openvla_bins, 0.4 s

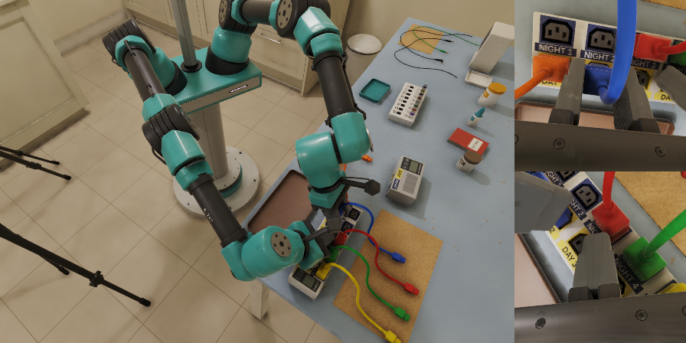R 165 166 702, 75 4 66, 44 72 -53, 0. L 198 101 723, 39 73 57, -57 67 -48, 29. Camera 1554, 0 -59 -81

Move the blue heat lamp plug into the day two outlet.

128 128 128 128 128 128 1 128 133 134 128 128 128 0
